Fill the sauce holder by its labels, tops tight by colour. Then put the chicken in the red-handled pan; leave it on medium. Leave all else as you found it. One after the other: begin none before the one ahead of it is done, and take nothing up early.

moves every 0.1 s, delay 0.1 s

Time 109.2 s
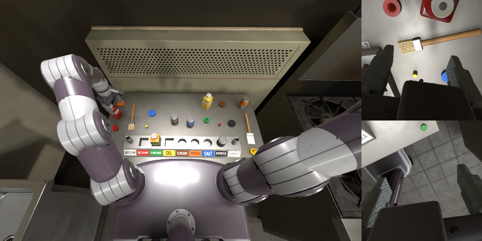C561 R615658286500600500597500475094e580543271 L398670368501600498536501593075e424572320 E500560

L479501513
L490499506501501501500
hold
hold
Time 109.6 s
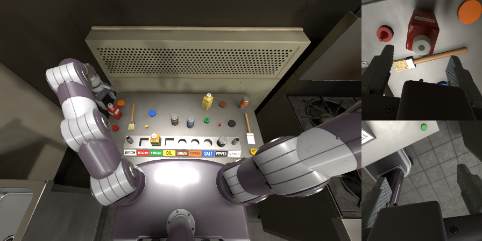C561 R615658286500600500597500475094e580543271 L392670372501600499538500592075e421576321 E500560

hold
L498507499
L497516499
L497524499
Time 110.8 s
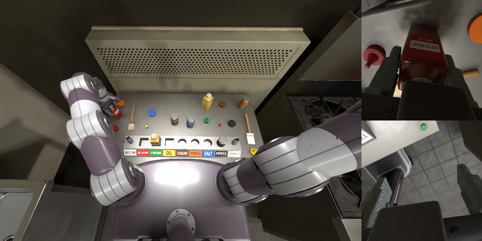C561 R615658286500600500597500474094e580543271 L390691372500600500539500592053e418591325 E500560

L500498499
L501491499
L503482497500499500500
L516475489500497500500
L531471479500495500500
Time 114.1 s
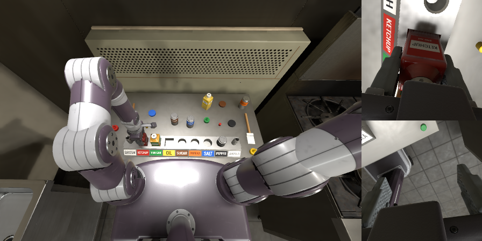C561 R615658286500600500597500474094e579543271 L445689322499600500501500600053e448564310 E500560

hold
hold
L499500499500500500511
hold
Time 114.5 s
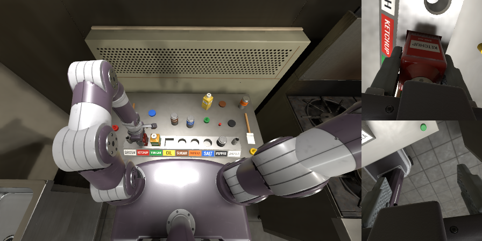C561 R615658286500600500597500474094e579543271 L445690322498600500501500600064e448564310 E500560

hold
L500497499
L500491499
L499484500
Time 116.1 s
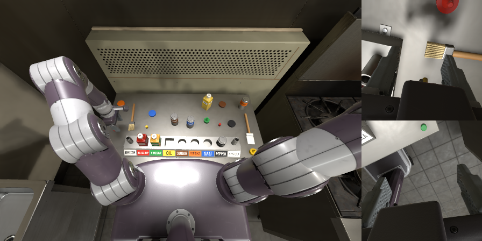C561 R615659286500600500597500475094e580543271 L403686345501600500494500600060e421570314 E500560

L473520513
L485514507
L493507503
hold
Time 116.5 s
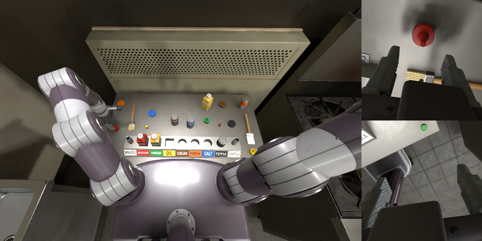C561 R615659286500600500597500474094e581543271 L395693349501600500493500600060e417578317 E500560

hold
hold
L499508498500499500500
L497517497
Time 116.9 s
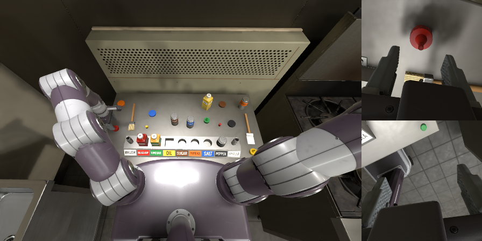C561 R615659286500600500597500474094e580543271 L395695349500600500493500600060e416579317 E500560

L495525497
L495528498500500501500
L497523498
L498515499500500500460
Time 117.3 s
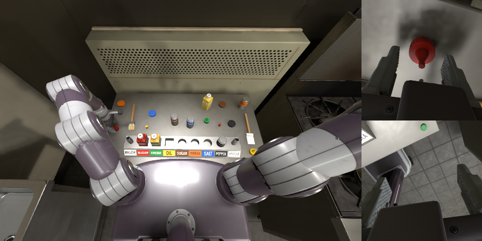C561 R615659286500600500597500474094e580543271 L393706348500600500493500600060e414589319 E500560

L499506499500500500460
L500501499500500500460
L500499499501500500490
L501498499501499500490
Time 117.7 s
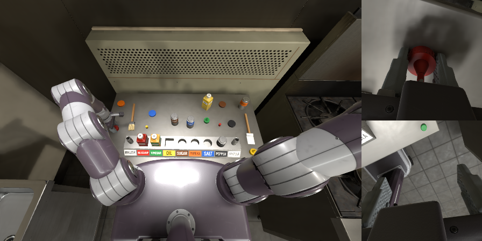C561 R615659286500600500597500474094e580543271 L393708348500600500493500600037e413591320 E500560

L502491498500499500490
L505482497500497500500
L517471491500489500500
L530463484499480500500
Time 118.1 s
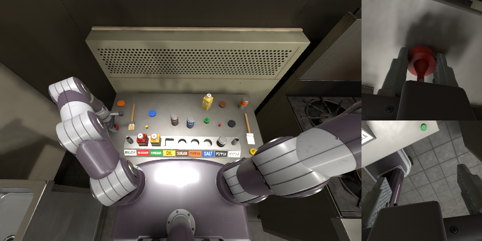C561 R615659286500600500597500474094e581543271 L396700346500600501484499599037e416583318 E500560

L538459480499471500500
L541459478499465500500
L542461477499462499500
L544464477500460499500
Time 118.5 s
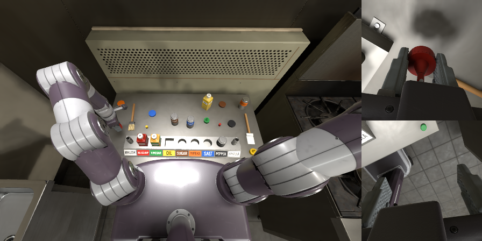C561 R615659286500600500597500474094e580543271 L411685339499600500445499583037e428563311 E500560

L546467476500460499500
L547470475499462499500
L548476475499466499500
L546482475499472499500
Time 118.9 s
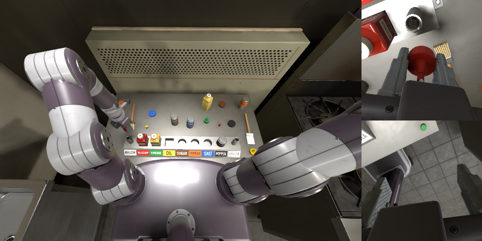C561 R615659286500600500597500474094e580543271 L432671329499600501408499539037e443550300 E500560

L535490481499481499500
L522496488499490499500
L510499494500495499500
hold
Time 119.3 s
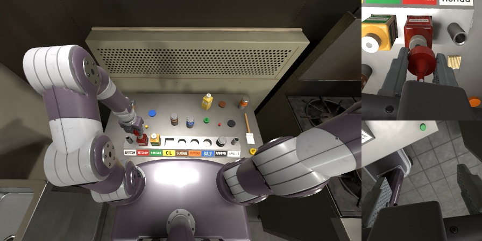C561 R615659286500600500597500475094e580543272 L445667322499600500401499515037e449546296 E500560

hold
hold
L500504499
L500508499
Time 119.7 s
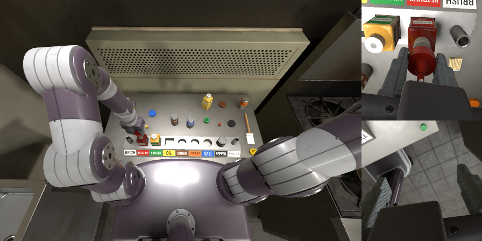C561 R615659286500600500597500474094e580543271 L445668322500600500401500515037e449547296 E500560

L499510499500500499500
L498510499
L499509499
L500507499
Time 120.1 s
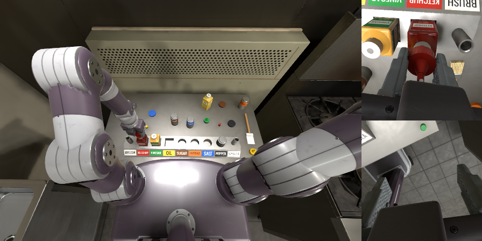C561 R615659286500600500597500474094e580543271 L445672322501600500401501514037e448550300 E500560

L500507499
L499507499500503500500
L499504499500516500500
L499502500500531500500
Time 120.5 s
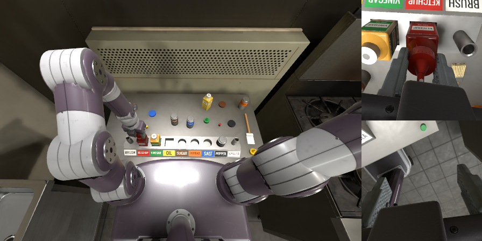C561 R615659286500600500597500474094e580543272 L445675322500600500403500525037e448552302 E500560

L500502500499544500500
L500502499500552499500
L499502499500555499500
L499502499499556499500
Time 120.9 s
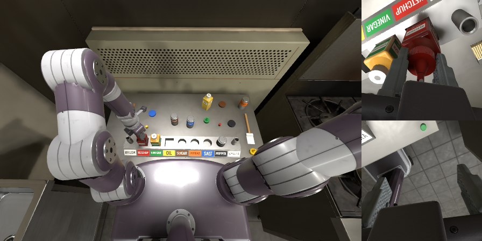C561 R615659286500600500597500474094e580543272 L445675322500600500437500577037e448552302 E500560

L500502499500557500500
L500502499500557499500
L500502499499557499500
L500502499500557499500
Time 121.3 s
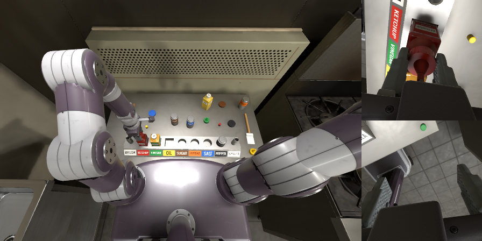C561 R615659286500600500597500474094e580543272 L445675322499600499528501596037e449552302 E500560

L500502499500556499500
L500502499499556499500
L500502499500557499500
L500502499500557499500
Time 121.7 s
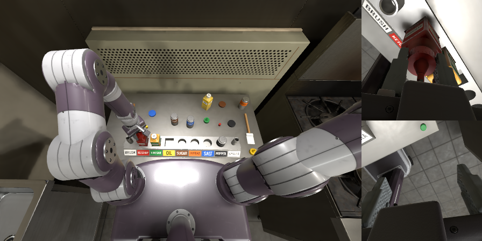C561 R615659286500600500597500474094e580543272 L445675322499600500586501552037e449552302 E500560

L500502499500556499500
L500502499500556499500
L500502499499557499500
L500502499499557499500
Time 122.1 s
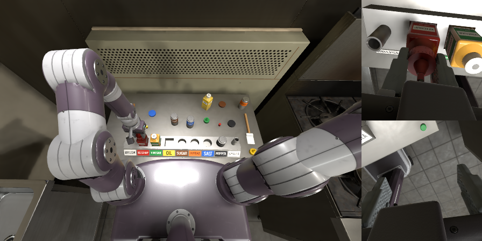C561 R615659286500600500597500474094e580543272 L445675322499600500591501459037e449552303 E500560

L500502499499557499500
L500502499499556499500
L500502499499556499500
L500502499499557499500
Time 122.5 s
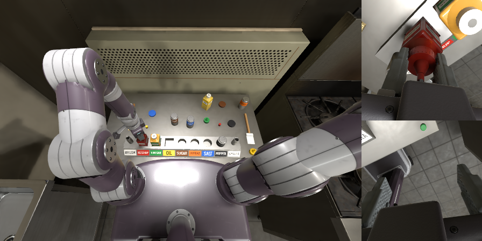C561 R615659286500600500597500474094e580543272 L445676323499600501539501408037e449552303 E500560

L500502499499557499500
L499502499499556499500
L499503498499556499500
L500503499500556499500
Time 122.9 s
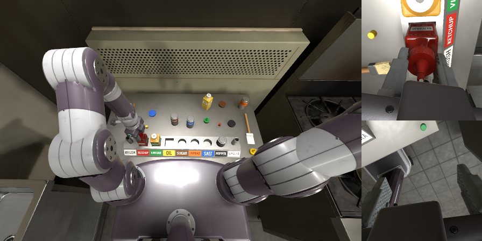C561 R615659286500600500597500474094e580543272 L445676323500600501456501410037e448552303 E500560

L500503499499549500500
L500502499499538500500
L499502499499522500500
hold
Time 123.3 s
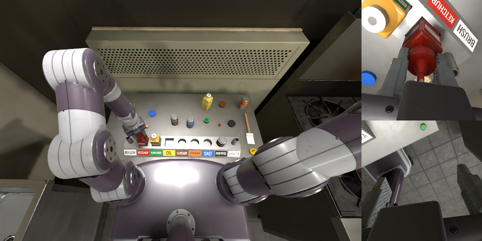C561 R615659286500600500597500474094e580543272 L445676322500600501411501455037e448552303 E500560

hold
hold
L499502499500500500511
L499501499500498500500
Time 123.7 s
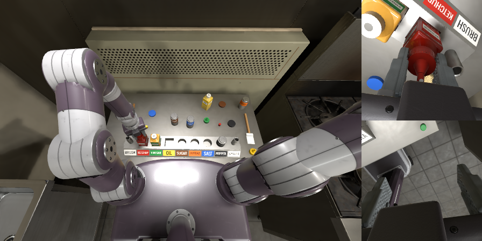C561 R615659286500600500597500474094e580543272 L445676322501600500409501458041e448552303 E500560

L499500499499485500500
L500499499499470500500
L500499499500457501500
L499500500500448501500
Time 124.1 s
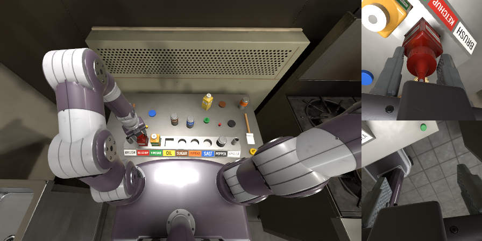C561 R615659286500600500597500474094e580543271 L445676322501600500427500431048e448552303 E500560

L499500500500444500500
L499499500500444500500
L499499499500444501500
L500500499500444501500
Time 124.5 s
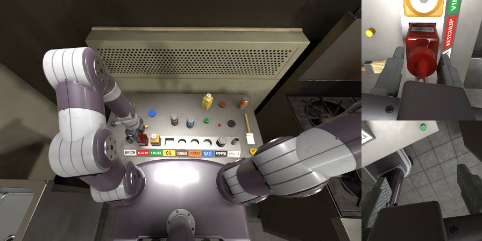C561 R615659286500600500597500474094e580543271 L445676322500600501503501400048e448552304 E500560

L500500499500444500500
L499500500500444500500
L499500500500444500500
L499500499500445500500
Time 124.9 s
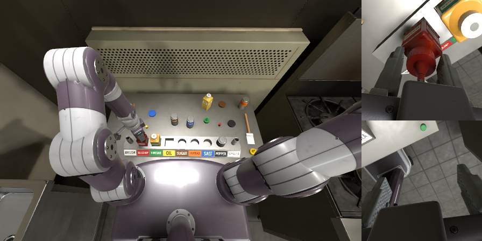C561 R615659286500600500597500474094e580543271 L445676322500600500584501446048e448552304 E500560

L499499499499445500500
L499499499499444500500
Re501500500 L500500499500444501500e501502496
L500500499500444501500
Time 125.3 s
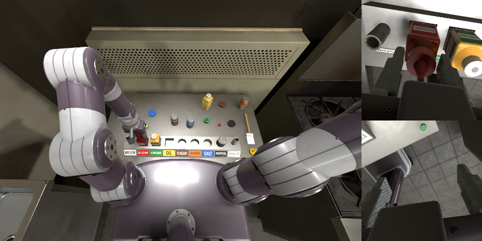C561 R615659286500600500597500474094e580543271 L445676322499600499596501527048e449552303 E500560

L499499500500444500500
L499499500500444500500
L499500499500444501500
L500500499500445501500
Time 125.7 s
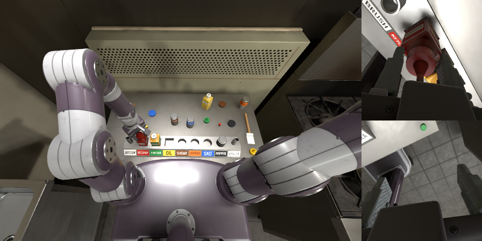C561 R615659286500600500597500474094e580543272 L445676322499600499542501591048e449552303 E500560

L500500500500445500500
L500499499500444500500
L499499499500444500500
L499500499500444501500
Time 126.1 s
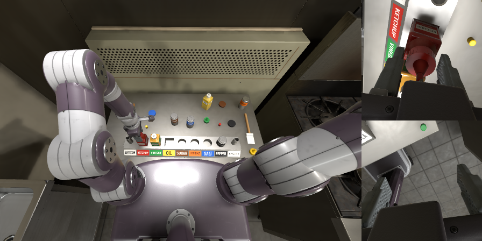C561 R615659286500600500597500474094e580543271 L445676322501600499459501591048e448552302 E500560

L499500499500444501500
L500500500500446501500
L500499500500453500500
L500499499500463500500
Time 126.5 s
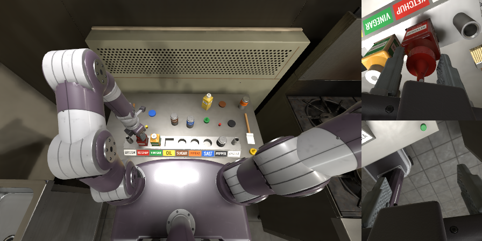C561 R615659286500600500597500474094e580543271 L445676322501600499409501542048e448552303 E500560

L499500499500479500500
hold
hold
hold
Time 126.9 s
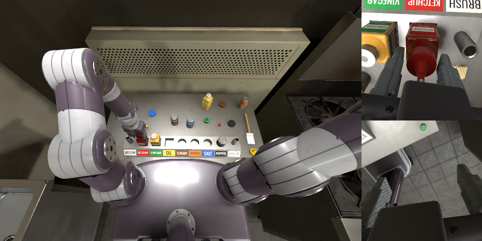C561 R615659286500600500597500474094e580543271 L445676322501600499401501516048e448552303 E500560

L500500500500500500460
L500500500500502500460
L499500499501515500463
L499500499501531500500
